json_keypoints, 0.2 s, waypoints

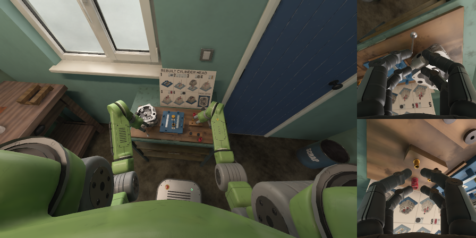R 565 -103 88, 34 20 -92, -50 87 0, 14, tips 18 -15 146, 18 15 147, -18 15 146, -18 -15 146. L 441 267 142, 22 -12 -97, 41 91 -2, 17, tips 18 17 147, 18 -16 146, -18 -16 147, -18 16 147. Base. Head 5 58. Camera 101 6 814, 53 5 -85, 9 -100 0
{"right": {"points": [523.9, -127.3, 198.6, 573.6, -118.1, 88.4, 556.4, -88.4, 88.5], "thumb": [18.4, -15.3, 146.4], "index": [18.4, 15.1, 147.0], "middle": [-18.4, 14.9, 146.1], "ring": [-18.4, -14.9, 146.1]}, "left": {"points": [414.7, 281.1, 258.5, 448.6, 283.8, 141.9, 433.4, 249.9, 142.6], "thumb": [18.4, 16.8, 146.7], "index": [18.4, -16.4, 146.4], "middle": [-18.4, -16.4, 146.6], "ring": [-18.4, 16.3, 146.6]}, "base": [0.0, 0.0, 0.000], "head": [0.089, 1.012]}

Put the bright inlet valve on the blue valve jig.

{"right": {"points": [524.2, -126.4, 198.9, 573.4, -117.4, 88.5, 555.9, -87.9, 88.4], "thumb": [18.4, -14.8, 146.4], "index": [18.4, 15.2, 146.9], "middle": [-18.4, 14.1, 146.1], "ring": [-18.4, -14.1, 146.1]}, "left": {"points": [414.8, 276.1, 256.0, 451.2, 268.5, 140.4, 427.4, 239.7, 140.8], "thumb": [18.4, 16.9, 146.7], "index": [18.4, -17.3, 146.7], "middle": [-18.4, -16.5, 146.8], "ring": [-18.4, 16.5, 146.8]}, "base": [0.3, 0.7, 0.001], "head": [0.090, 1.012]}
